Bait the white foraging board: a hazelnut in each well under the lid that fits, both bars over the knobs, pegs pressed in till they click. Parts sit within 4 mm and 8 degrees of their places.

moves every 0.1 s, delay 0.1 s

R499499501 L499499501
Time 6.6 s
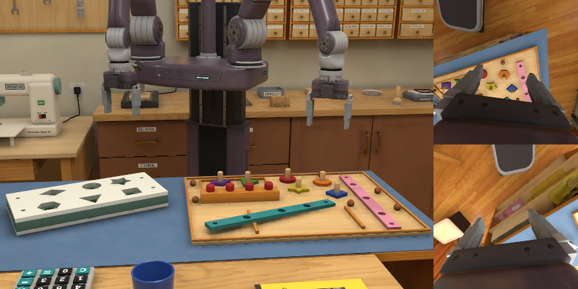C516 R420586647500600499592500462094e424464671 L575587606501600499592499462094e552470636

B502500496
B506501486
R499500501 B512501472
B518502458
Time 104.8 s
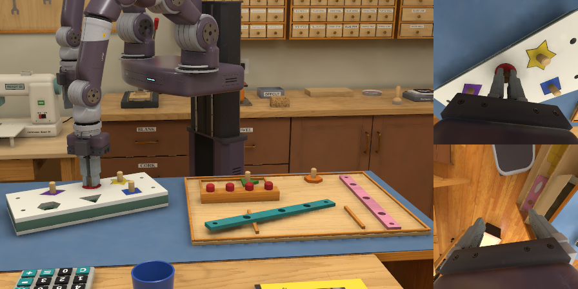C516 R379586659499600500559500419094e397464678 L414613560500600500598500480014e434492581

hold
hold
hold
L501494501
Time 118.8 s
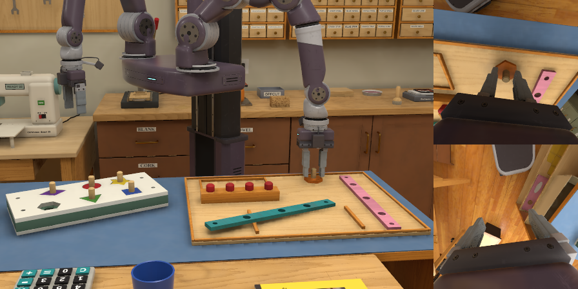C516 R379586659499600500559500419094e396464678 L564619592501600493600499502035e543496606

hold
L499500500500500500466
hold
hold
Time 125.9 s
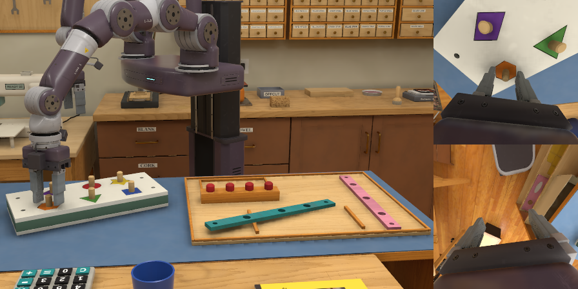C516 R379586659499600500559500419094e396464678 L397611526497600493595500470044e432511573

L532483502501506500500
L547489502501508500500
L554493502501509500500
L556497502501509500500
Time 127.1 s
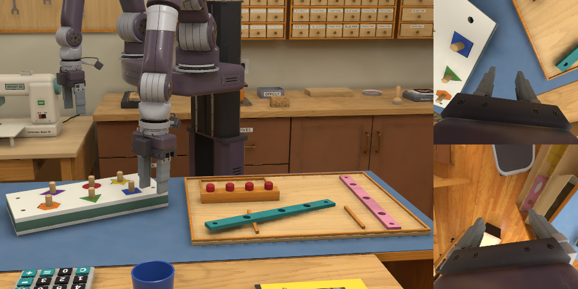C516 R379586659500600500559500419094e396464678 L461605527495600496578501437044e468489566

L556499502500509499500
L556499502501509499500
L556499502501509499500
L556500502500509499500
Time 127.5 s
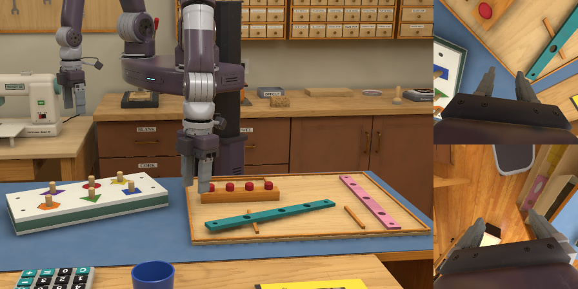C516 R379586659500600500559500419094e396464678 L485604527495600498568501427044e484488566

L556500502500509499500
L556500502500509499500
L556502502500509499500
L553506502500509498500
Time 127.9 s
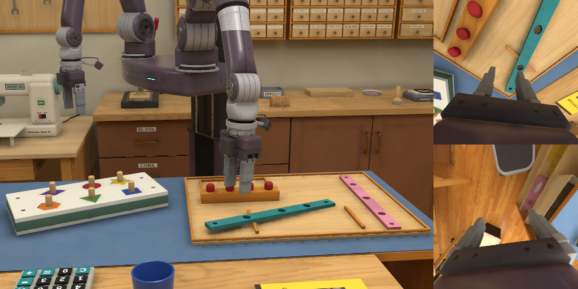C516 R379586659500600500559500419094e396464678 L510605528495600498557501418044e499490567

L548512502500508498500
L536518501500506499500
L520520501500504499500
L508516501
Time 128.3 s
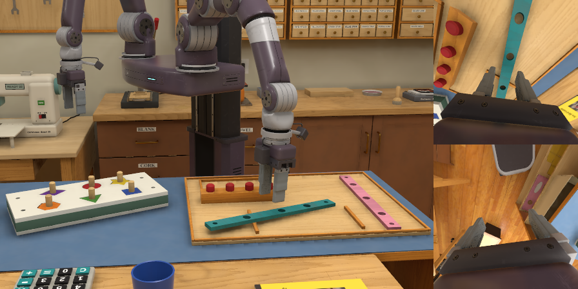C516 R379586659499600500559500419094e396464678 L528611528496600499548501412044e511498568

L502507501
hold
hold
hold
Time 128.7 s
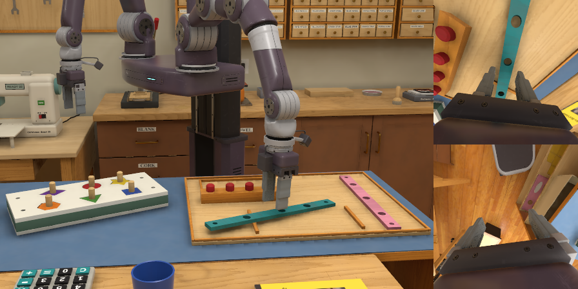C516 R379586659499600500559500419094e396464678 L529614528497600499548501412044e513502567

L499508500
L499516500
L499515500
L499510501
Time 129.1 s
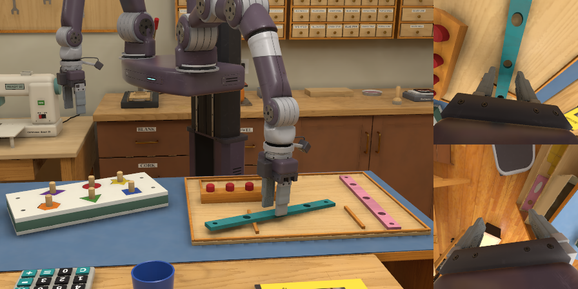C516 R379586659499600500559500419094e396464678 L528619528497600500548501412044e513505566

hold
L500500502
hold
hold
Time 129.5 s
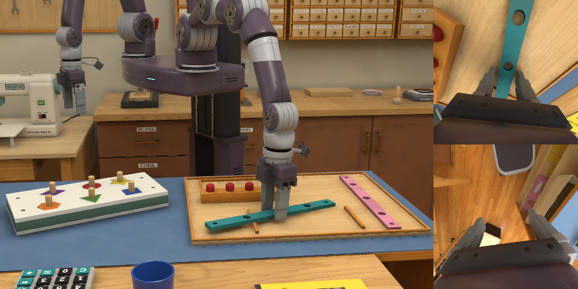C516 R379586659499600500559500419094e396464678 L528621528497600499548501412044e513507566

L500499500500500500460
L500499500500500500460
L500499501500500500470
hold
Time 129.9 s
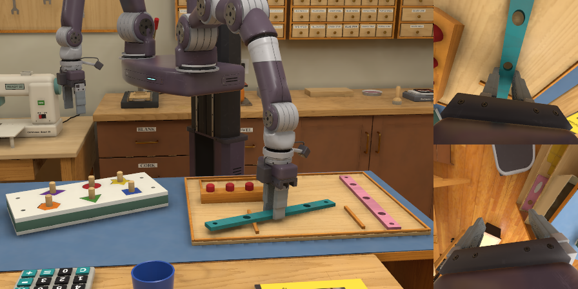C516 R379586659499600500559500419094e396464678 L528621528497600499548501412030e513507566

L500497502
L500489502
L499478501
L495468502
L487463504
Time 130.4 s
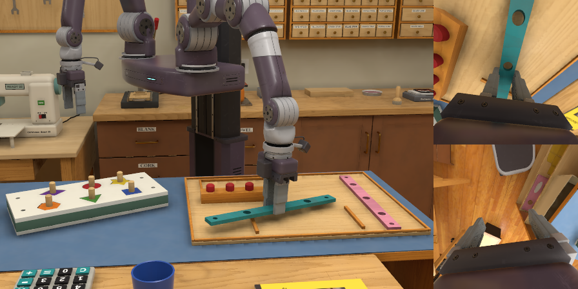C516 R379586659499600500559500419094e396464678 L528616528497600499548501412030e512503566

L471470508
L456481512
L448490514500501500500
L447495514
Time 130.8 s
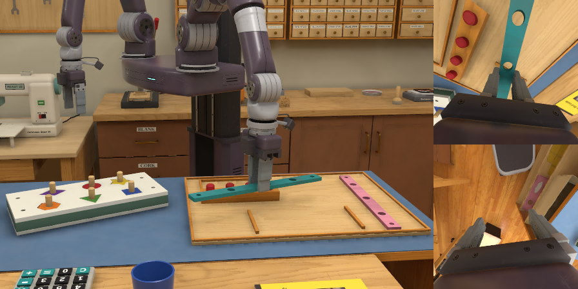C516 R379586659499600500559500419094e396464678 L517604531497600499548500412030e504490569

L447498514501500500500
L447499514
L447499514
L447499515
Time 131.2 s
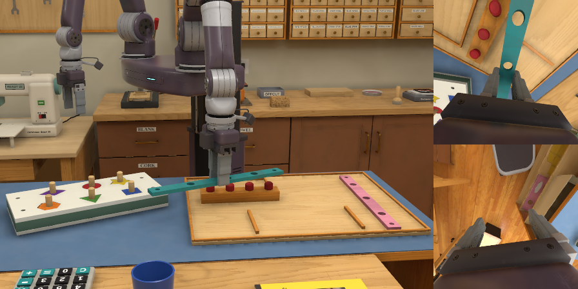C516 R379586659499600500559500419094e396464678 L493603536498600499548500412030e490485570

L447499514
L447499514500501500500
L447499514
L446499514
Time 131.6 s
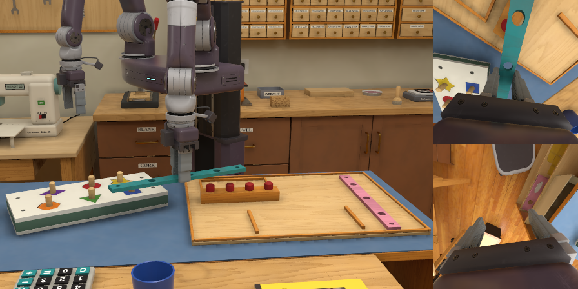C516 R379586659499600500559500419094e396464678 L470603542499600499547500412030e474483571

L446499514
L447499514
L447500515500500500500
L447500514
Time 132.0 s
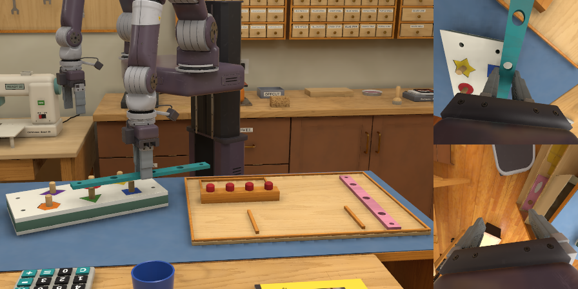C516 R379586659499600500559500419094e396464678 L447603548499600499547500412030e458483575

L447499513
L447499514
L451500513
L457502511
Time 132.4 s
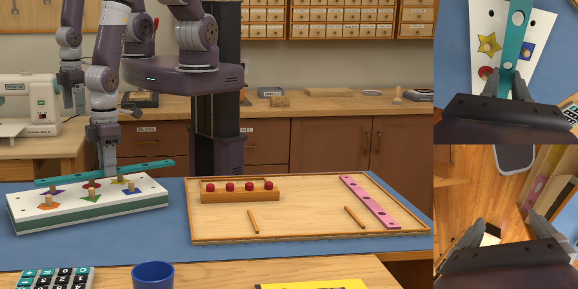C516 R379586659499600500559500419094e396464678 L424604553500600499547499412029e443485581

L469504508
L481506505
L492504503
hold
